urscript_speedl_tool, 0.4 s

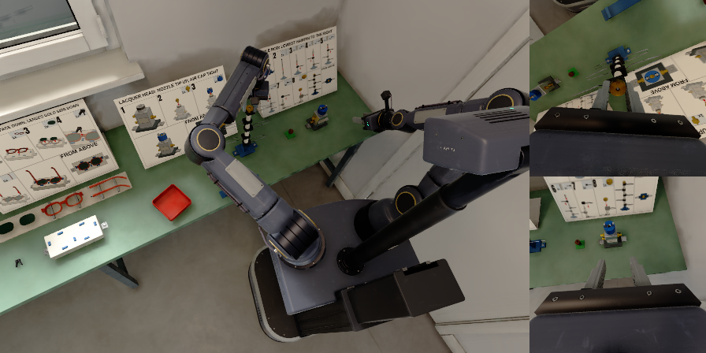R 486 983 767, -31 75 59, 89 0 46, 41. L 53 937 740, 1 100 0, -100 1 0, 26. Base. Camera 1949, 10 89 45, 99 -11 0

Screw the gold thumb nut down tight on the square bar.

speedl(in_tool([0.000, 0.000, 0.000, 0.00, 0.00, 0.00]), a=5) # right
rq_move(160) # right
speedl(in_tool([0.000, -0.001, 0.000, 0.01, 0.01, 0.01]), a=5) # left
rq_move(160) # left
set_base([0.000, 0.000, 0.000])
